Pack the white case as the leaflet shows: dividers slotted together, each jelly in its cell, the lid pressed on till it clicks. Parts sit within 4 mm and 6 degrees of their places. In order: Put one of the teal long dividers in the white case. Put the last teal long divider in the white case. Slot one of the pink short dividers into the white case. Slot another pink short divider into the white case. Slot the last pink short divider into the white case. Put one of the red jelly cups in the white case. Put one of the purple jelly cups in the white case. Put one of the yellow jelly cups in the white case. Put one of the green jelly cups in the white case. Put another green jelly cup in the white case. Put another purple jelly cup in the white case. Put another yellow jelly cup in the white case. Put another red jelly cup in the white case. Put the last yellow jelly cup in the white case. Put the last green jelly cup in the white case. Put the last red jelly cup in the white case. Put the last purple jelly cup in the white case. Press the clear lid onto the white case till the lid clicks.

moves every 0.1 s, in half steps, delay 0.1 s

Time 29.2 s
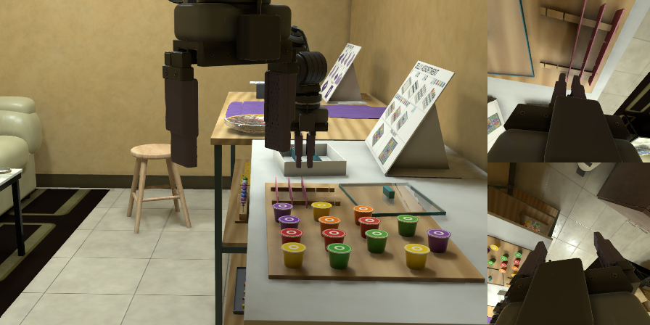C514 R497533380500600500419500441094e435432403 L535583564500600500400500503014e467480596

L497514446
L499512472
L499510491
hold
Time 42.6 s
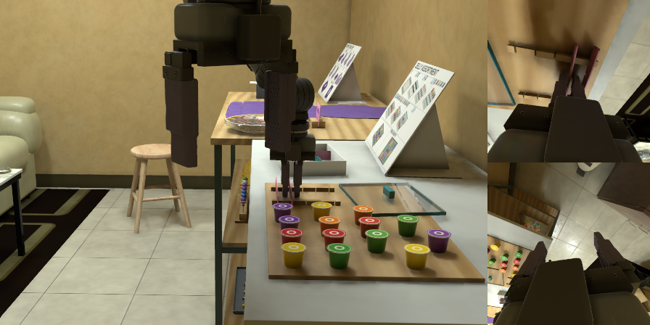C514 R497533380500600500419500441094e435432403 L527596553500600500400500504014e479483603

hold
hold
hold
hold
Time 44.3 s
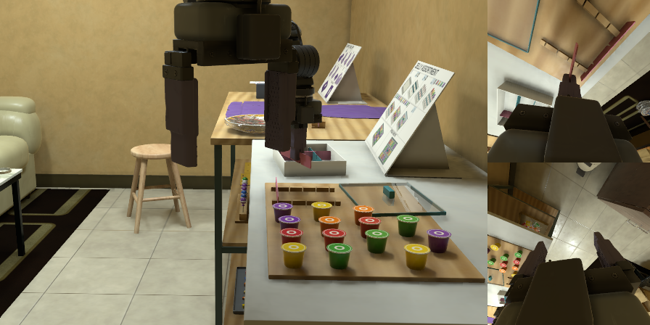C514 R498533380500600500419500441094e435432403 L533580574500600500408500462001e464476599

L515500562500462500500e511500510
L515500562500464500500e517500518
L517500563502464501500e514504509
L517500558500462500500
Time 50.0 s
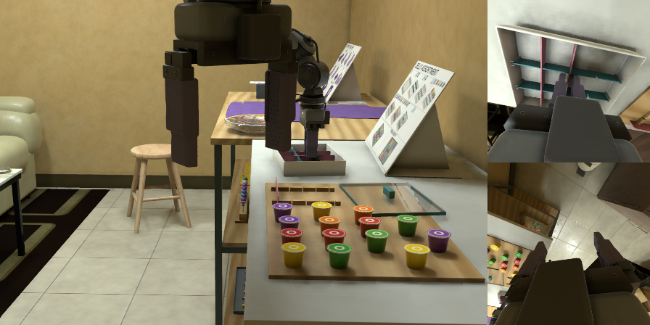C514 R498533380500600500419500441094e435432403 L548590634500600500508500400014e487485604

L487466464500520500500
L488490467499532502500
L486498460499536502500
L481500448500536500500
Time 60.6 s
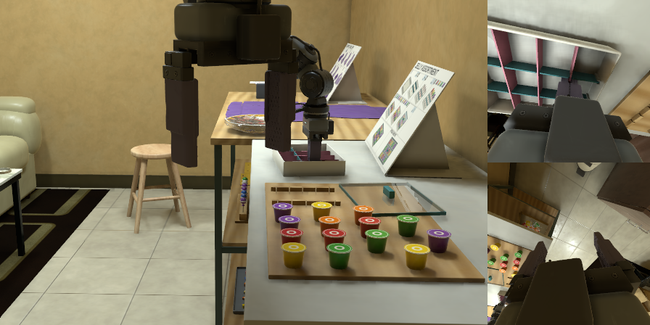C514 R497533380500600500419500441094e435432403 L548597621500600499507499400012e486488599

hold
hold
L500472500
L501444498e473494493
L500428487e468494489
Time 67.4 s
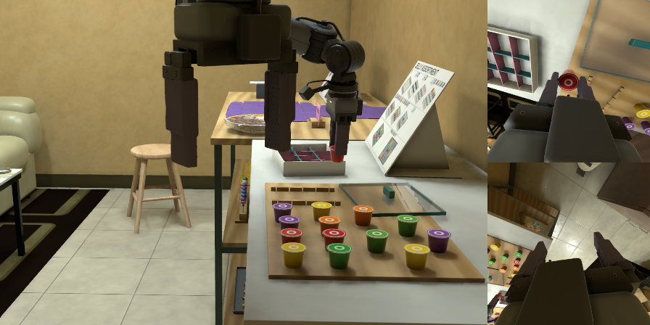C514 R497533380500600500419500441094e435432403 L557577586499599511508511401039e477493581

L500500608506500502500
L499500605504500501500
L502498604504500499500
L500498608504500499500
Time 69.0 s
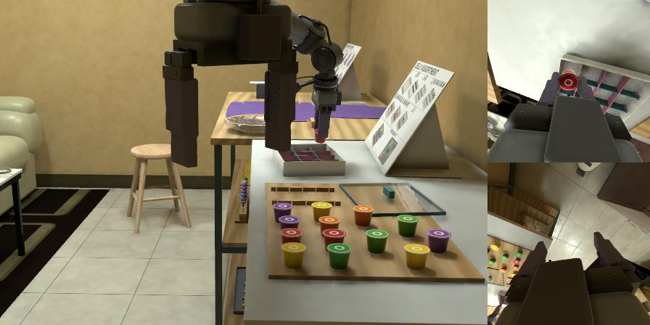C514 R497533380500600500419500441094e435432403 L557580653499598520508520402039e492484608

hold
L500500500
hold
hold
L498516499
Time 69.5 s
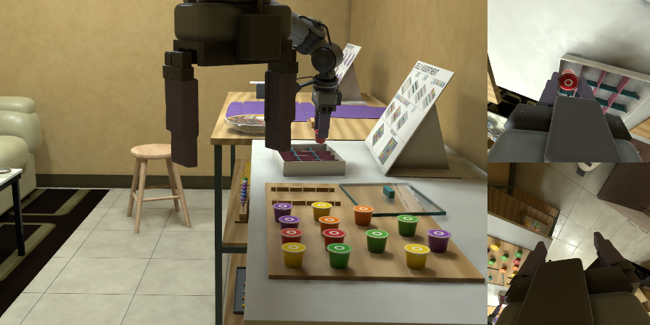C514 R498533380500600500419500441094e435432403 L557581653499598520508520402039e492484608

L498532499
L501536498
L501534498
L500528500
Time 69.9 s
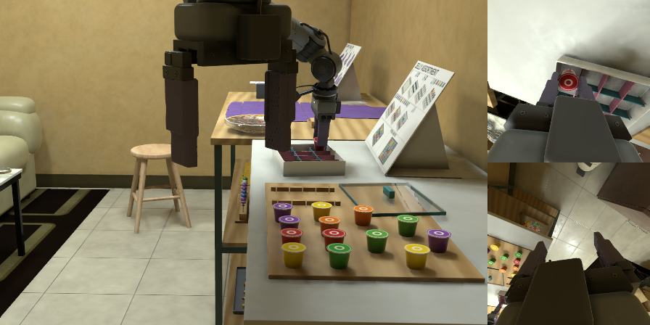C514 R498533380500600500419500441094e435432403 L557587653499598520508520402039e494485608

L500518500
L500508500
L500502500
L500502500
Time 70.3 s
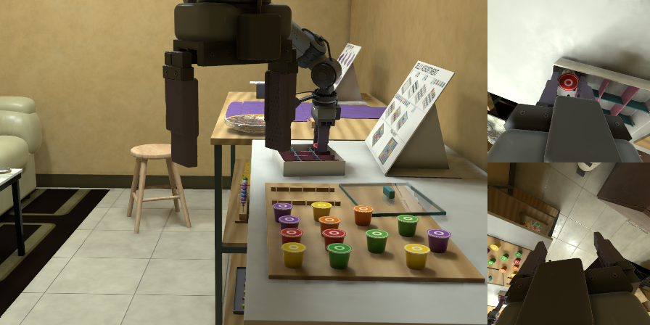C514 R498533380500600500419500441094e435432403 L557591653499598520508520402039e496485607

hold
L500502500500500500510
L500502500500500500507
hold
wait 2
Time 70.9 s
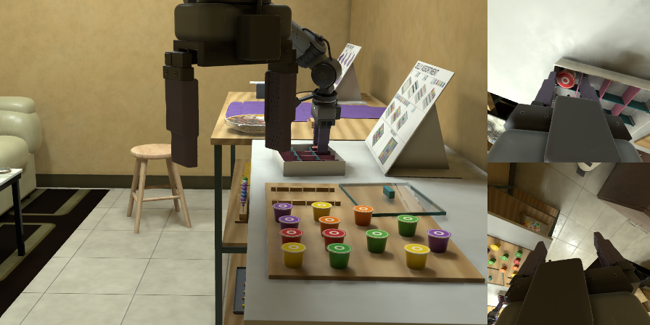C514 R498533380500600500419500441094e435432403 L557591653499598520507520402049e497485607

hold
hold
hold
L499476497
L498450493
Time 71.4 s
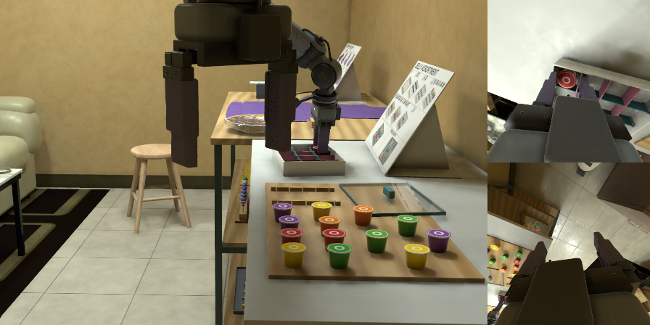C514 R498533380500600500419500441094e435432403 L557591653499598520508520402046e497485607

L490448467498500499503
L481462435496500501503
L474480412496500501503
L475494403496500499503
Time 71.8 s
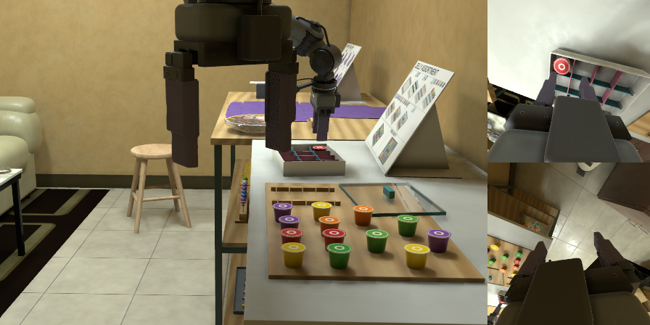C514 R498533380500600500419500441094e435432403 L554581645499598519507519402046e488485604

L472502398496500501500
L472502398494500500500
L474500401
L473500403496500501500e460488481
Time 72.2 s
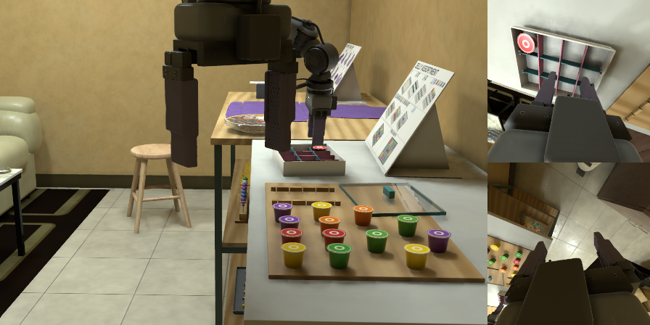C514 R498533380500600500419500441094e435432403 L549580623499599516507516402049e476487594

L474502401494500500500e468474513
L473500403e475468530
L471500402496500501500e482470530
L472502400494500500500e486480517
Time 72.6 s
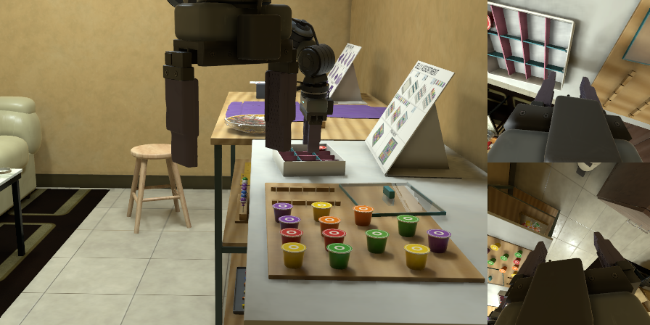C514 R498533380500600500419500441094e435432403 L543580601499599513508513401049e469482594

L474502401e492484516
L472500400496500501500e496490513
L471500402494500500500
L472502400494502498500
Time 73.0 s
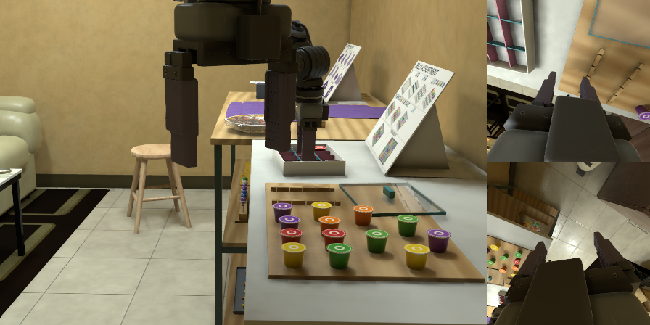C514 R498533380500600500419500441094e435432403 L537580578499600510508510401049e467478598

L472500400496502499500
L473500403496500501500
L474500401494500500500
L472500400
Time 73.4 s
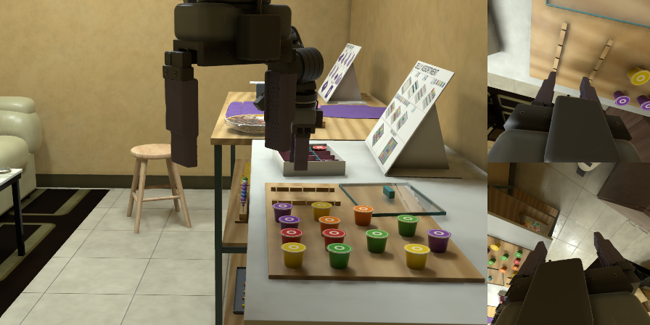C514 R497533380500600500419500441094e435432403 L531580559500600507507507400049e470479600

L474500401496500499500
L473500403494500500500
L471500402494500500500
L474502407494500500500
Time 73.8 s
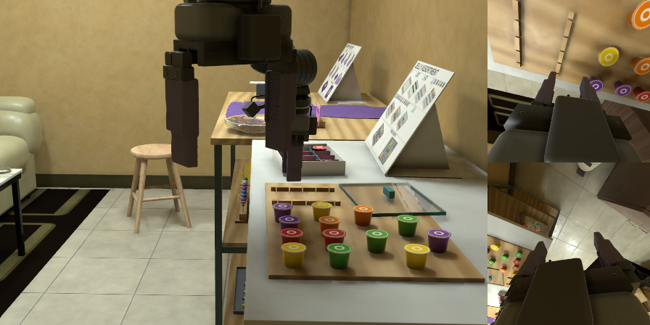C514 R498533380500600500419500441094e435432403 L525580534500600502507502400049e482485601

L481510429
L486518453
L493518477
L498512493
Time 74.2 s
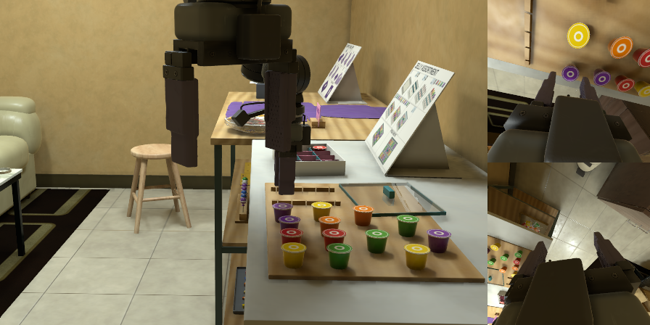C514 R498533380500600500419500441094e435432403 L520582518500600500507500400049e490492595

L498506499
hold
hold
hold
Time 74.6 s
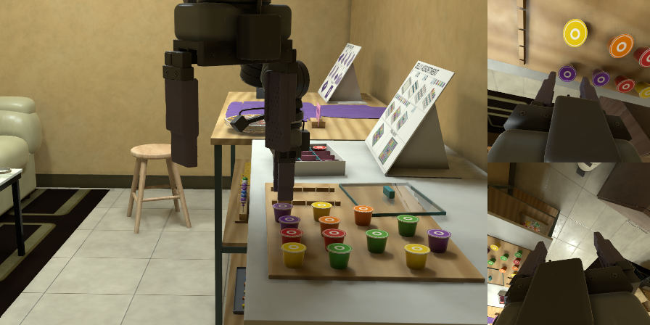C514 R498533380500600500419500441094e435432403 L520584516500600500507500400049e490493593

L501516503
L501534504e501504490
L499534502e503506490
L502526501e499506489
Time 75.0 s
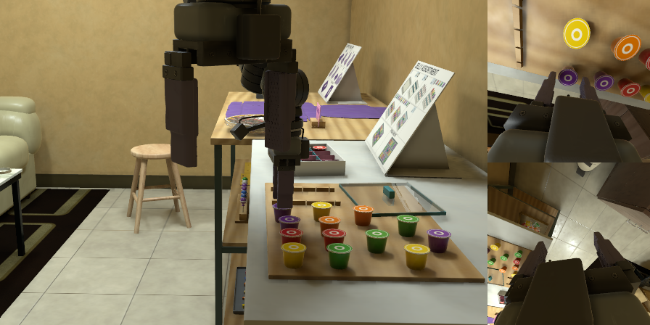C514 R497533380500600500419500441094e435432403 L520589517500600500507500400049e490493592

L499514502
hold
hold
L498500499500500500489
hold
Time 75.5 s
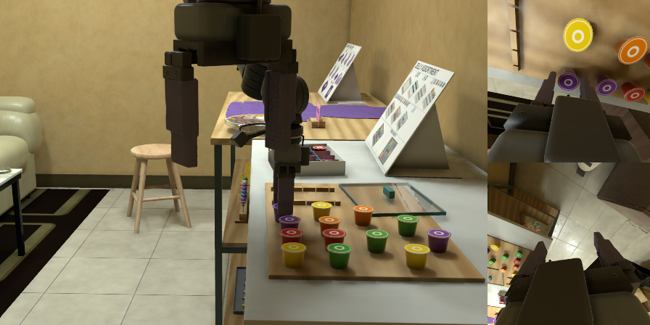C514 R498533380500600500419500441094e435432403 L520591517500600500507500400049e490494591

hold
hold
hold
L500500500500500500497
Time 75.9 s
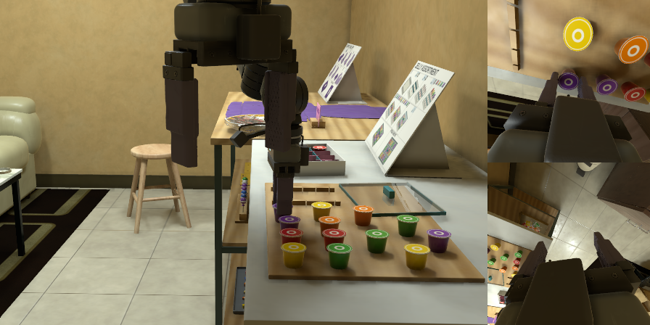C514 R498533380500600500419500441094e435432403 L520591517500600500507500400039e490494591

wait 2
L502472501500500500496
L503444503500500500508
L511436525
L522442549498500499500
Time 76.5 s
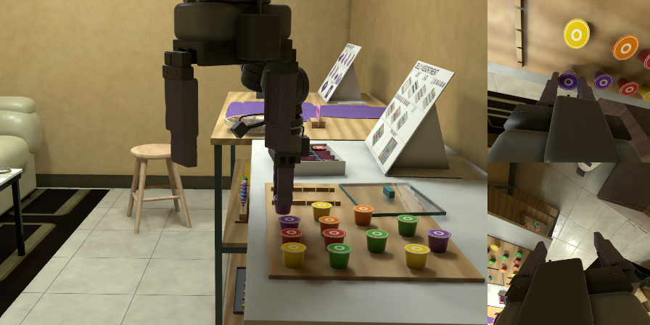C514 R497533380500600500419500441094e435432403 L520585517500600500507500400039e490492594

L531464573496500501500
L536490590494500500500
L540500597494500498500e406464478
L542500602496500499500e442476479
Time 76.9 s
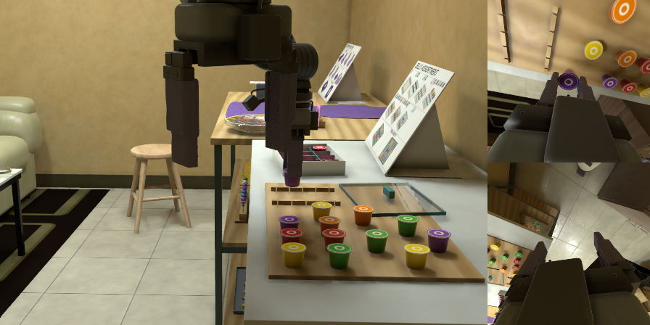C514 R497533380500600500419500441094e435432403 L526577532500600496507496400039e474484598

L542500602496500499500e483488501
L539502599494500500500e510494520
L539500599494500500500e520498521
L538500597496500501500e522502518
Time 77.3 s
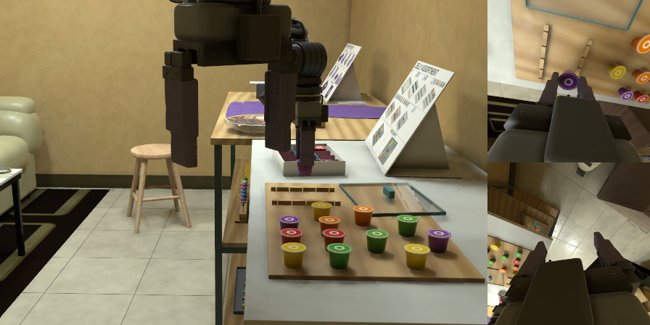C514 R497533380500600500419500441094e435432403 L535577555501600492507492401039e468480597

L538500595496500501500e524504516
L540500597494500500500e532500525
L540500597494500500500
L542500598496500501500
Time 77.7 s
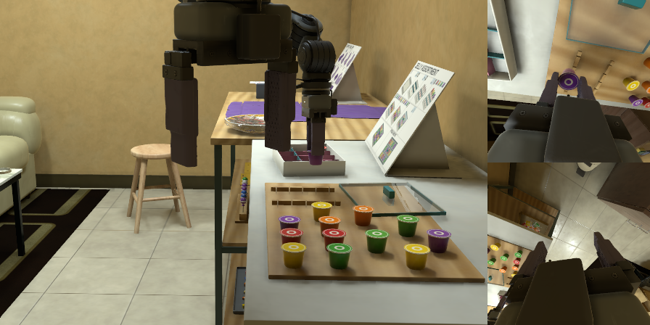C514 R497533380500600500419500441094e435432403 L544577577501599488507488401039e474480602

L542498598496500501500
L540498597494500498500
L540500597494500498500
L539502593496500501500
